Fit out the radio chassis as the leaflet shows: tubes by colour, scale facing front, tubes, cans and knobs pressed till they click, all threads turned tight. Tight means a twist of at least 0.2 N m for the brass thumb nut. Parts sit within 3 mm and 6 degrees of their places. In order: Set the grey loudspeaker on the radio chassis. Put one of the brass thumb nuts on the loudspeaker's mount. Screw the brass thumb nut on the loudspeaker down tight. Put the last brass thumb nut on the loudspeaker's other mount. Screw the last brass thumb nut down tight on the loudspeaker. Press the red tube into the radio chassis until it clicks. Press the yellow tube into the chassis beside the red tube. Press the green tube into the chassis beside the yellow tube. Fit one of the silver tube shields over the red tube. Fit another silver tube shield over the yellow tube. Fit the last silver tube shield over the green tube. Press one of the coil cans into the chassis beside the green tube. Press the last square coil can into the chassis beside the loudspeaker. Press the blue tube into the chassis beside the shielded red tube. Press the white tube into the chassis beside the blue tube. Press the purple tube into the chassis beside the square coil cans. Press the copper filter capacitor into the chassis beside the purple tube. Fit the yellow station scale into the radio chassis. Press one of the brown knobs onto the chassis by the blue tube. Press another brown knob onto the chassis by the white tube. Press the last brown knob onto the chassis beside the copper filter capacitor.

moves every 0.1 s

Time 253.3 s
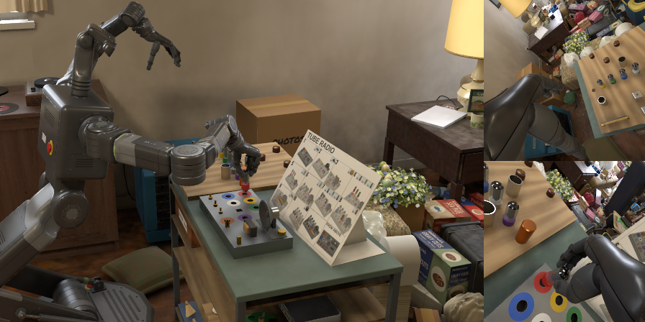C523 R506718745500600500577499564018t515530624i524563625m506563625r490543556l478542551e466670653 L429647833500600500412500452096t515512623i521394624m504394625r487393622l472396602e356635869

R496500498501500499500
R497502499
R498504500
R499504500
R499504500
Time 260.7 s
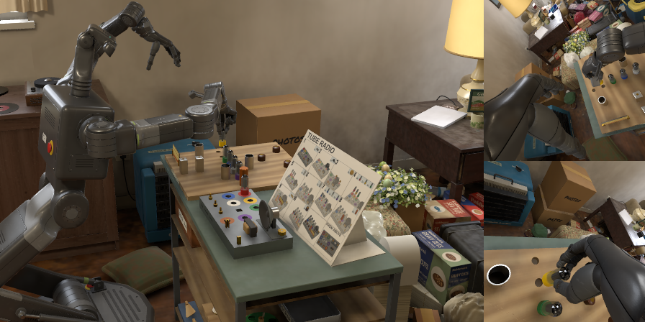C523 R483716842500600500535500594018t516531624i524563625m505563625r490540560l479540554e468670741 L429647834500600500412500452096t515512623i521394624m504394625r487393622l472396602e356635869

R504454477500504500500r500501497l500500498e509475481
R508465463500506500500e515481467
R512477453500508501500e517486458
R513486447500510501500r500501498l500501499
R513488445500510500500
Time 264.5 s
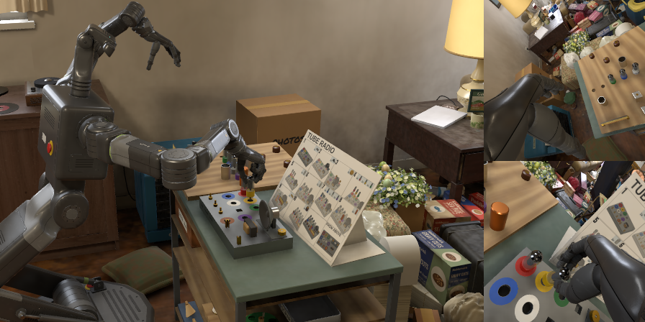C523 R510718732500600501587499550017t515531624i524563625m505563625r490543556l478541551e460670645 L429647833500600500412500452096t515512623i521394624m504394625r487393622l472396602e356635869

R499504500
R499505500
R499504500
R499504500
R499504500
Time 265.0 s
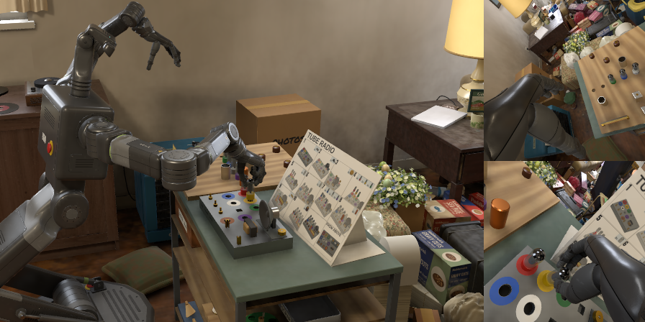C523 R510721732500600501587499550017t515531624i524563625m505563625r490543556l478541551e460671645 L429647833500600500412500452096t515512623i521394624m504394625r487393622l472396602e356635869

R499504500i498486495
R499504500
R499505500
R499505500
R499507500
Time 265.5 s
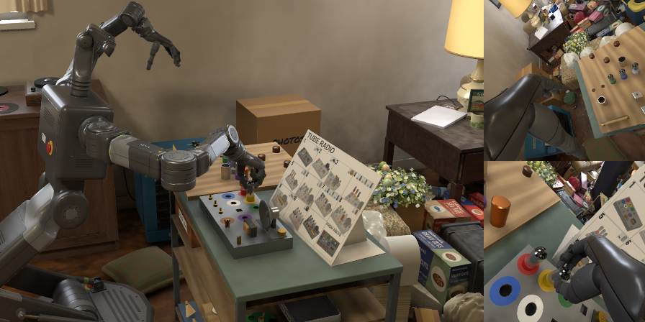C523 R510722732501600501587499550017t514530624i524562625m505563624r490543556l478541551e460672645 L429647833500600500412500452096t515512623i521394624m504394625r487393622l472396602e356635869

R499510499
R499512499
R499512499
Rt504526490i498489496m501488496
hold
hold
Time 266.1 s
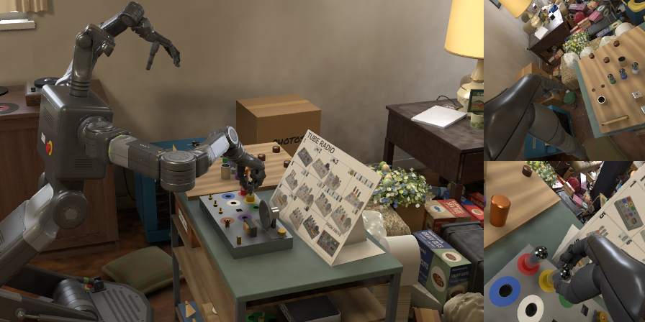C523 R511723732501600502587498550017t515530624i524561624m506563624r490543556l478541551e460672645 L429647833500600500412500452096t515512623i521394624m504394625r487393622l472396602e356635869

R498511499t501514496i499495498m499494498
Rt499500500i500500501m499500500
Rt500499500i500501500m499501500
R499504499t500498500i500501500m500501500
R499490499t500498500i500502500m500501500
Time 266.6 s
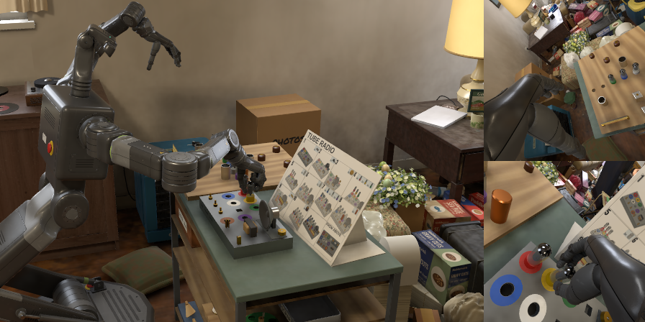C523 R510726732500600501587500550022t514527624i524563625m505565624r490543556l478541551e460673645 L429647833500600500412500452096t515512623i521394624m504394625r487393622l472396602e356635869

R498477501t500498500i500503500m500502500
R497466509500499500500t500494500i500507500m500506500r500498503l500500502e505488506
R495462519500496500500m501506500r500497504l500499503
R491474534500493500500i500505501m501504501r500498507l501498506
R488491547500490500500m501502501l500499503
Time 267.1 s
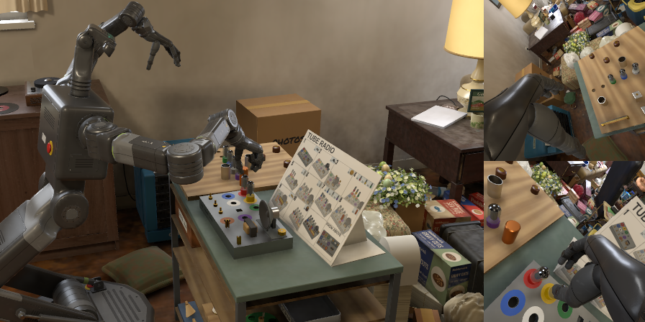C523 R508712743500600501583499556035t514522624i524571625m506572625r490540562l478540555e464668650 L429647833500600500412500452096t515512623i521394624m504394625r487393622l472396602e356635869

R487500554499489500500r500500504
R487500554500489500500t501500501l500500502e522497541
R486499553500489500500r500500502e519496541
R486499553500489499500r500500502e517498544
R486500553500489499500l501500502e514499545
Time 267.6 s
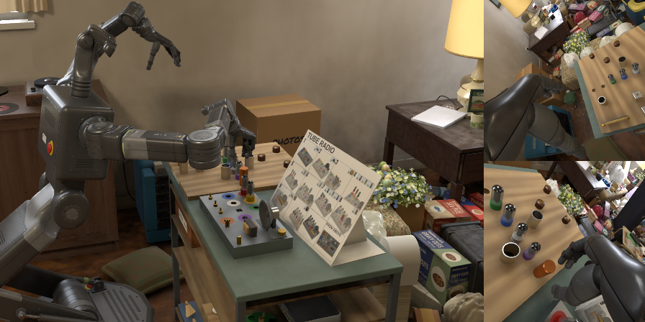C523 R501712772500600500569500572036t515521625i524572626m506572625r490540566l478540558e476667673 L429647833500600500412500452096t515512623i521394624m504394625r487393622l472396602e356635869

R487500553501489500500i500501500e511500546
R487500553501489500500e509500548
R487500552500489500500e506501548
R487499553500489499500e503501549
R486498553501489499500e499501549
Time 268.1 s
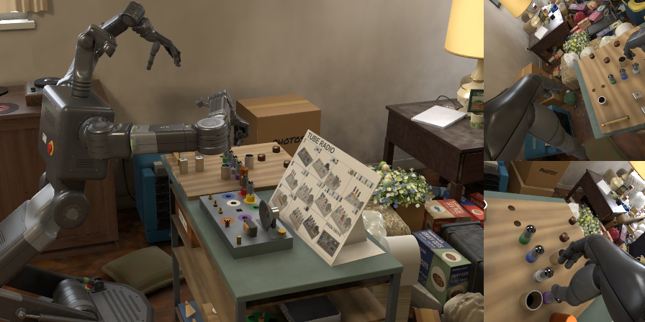C523 R494713801500600499553501585036t515521625i524573626m506572625r490540566l479540559e480667699 L429647833500600500412500452096t515512623i521394624m504394625r487393622l472396602e356635869

R486500552501490500500e496503549
R487500552501490500500e493503549
R488504550500489499500e490505548
R489506545501490499500e488507544
R493511528501494500500
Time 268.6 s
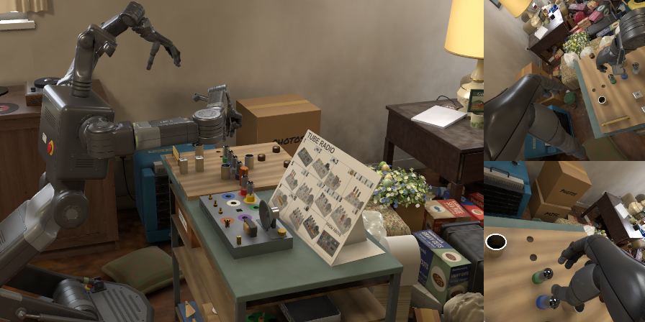C523 R488715828500600500536501593036t515522625i524573626m506572625r490540566l479540559e475668724 L429647834500600500412500452096t515512623i521394624m504394625r487393622l472396602e356635869

R497516511
R500512501
hold
hold
hold
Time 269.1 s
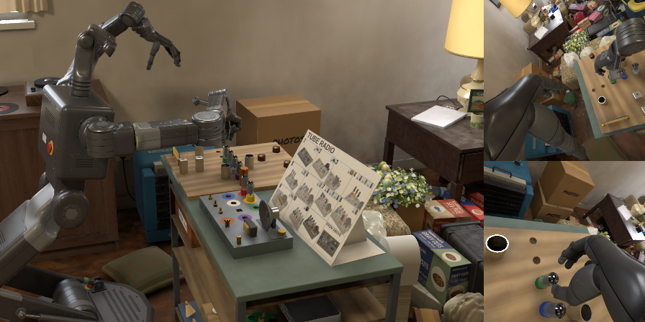C523 R488719829500600500535500593036t515522625i524573626m506572625r490540566l479540559e474671728 L429647833500600500412500452096t515512623i521394624m504394625r487393622l472396602e356635869

hold
hold
R500499498
R500500497
hold
hold
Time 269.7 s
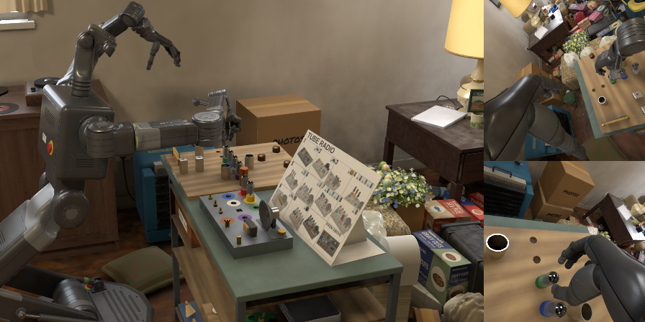C523 R488719829500600500535500593036t515522625i524573626m506572625r490540566l479540559e474672727 L429647834500600500412500452096t515512623i521394624m504394625r487393622l472396602e356635869

hold
R499507498500499499500
R499516498t500504500i500496500m500497500
R499520498t500506500i500494500m500495500
R500518498t500506500i500494500m500495500
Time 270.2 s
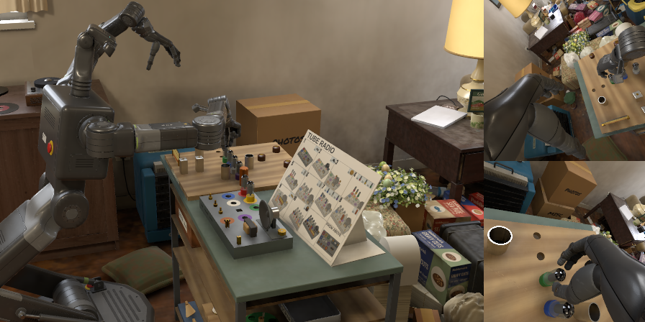C523 R488726828500600500535500594028t515526625i524568626m506568625r490540566l479540559e474675727 L429647834500600500412500452096t515512623i521394624m504394625r487393622l472396602e356635869

R499511498t500506500i500494500m500495500
Rt500505500i500494500m500495500
Rt500505500i500493500m500495500
R500499499t500506498i499496499m500498499
Rt501517495i498492497m500494497r500500498l500500499
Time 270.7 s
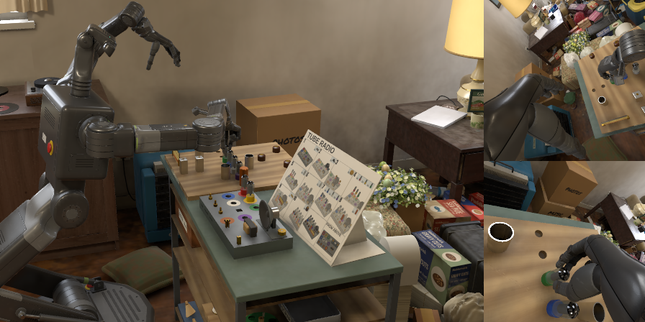C523 R488728828501600500535500594020t515528625i524563626m506564626r490540566l479540559e474676727 L429647834500600500412500452096t515512623i521394624m504394625r487393622l472396602e356635869

Rt503527490i498488495m499489495r500500497l500500497
Rt504529488i498485494m499487494
Rt504529488m499486494r500500497l501501498
R499497499i497485495r500500497l501501498
R499487499t503527489l501501498
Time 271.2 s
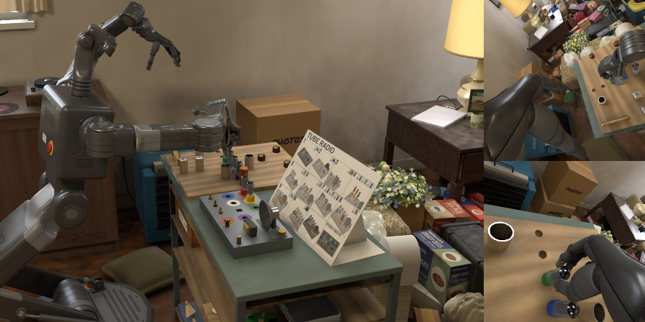C523 R488728828500600500535500594017t515532624i524563626m506564625r490540561l479541555e474677727 L429647834500600500412500452096t515512623i521394624m504394625r487393622l472396602e356635869

R499475499i497484495r500500497l500500498e501486500
R500461498e501478500
R501451496r500501497l500500498e500475499
R503450485500503500500e502475489
R506459471500507500500e506479476
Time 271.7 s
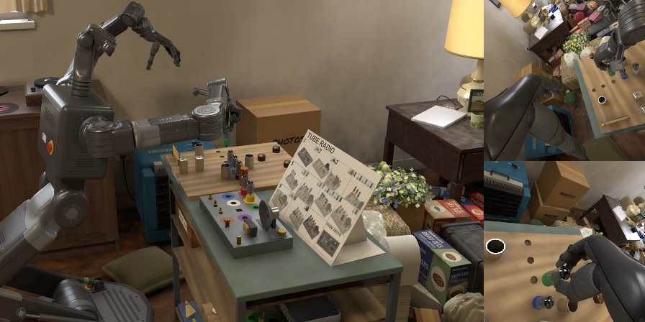C523 R489706824501600500538500593017t515531624i525563626m506564625r490541558l479541552e475665724 L429647834500600500412500452096t515512623i521394624m504394625r487393622l472396602e356635869

R510472458500509500500i497484494r500501498l500501498e509485464
R513482450500511501500e509490456
R514487445500512501500e507493452
R513489445500512500500t504528489r499502499e503494452
R513490446500512500500
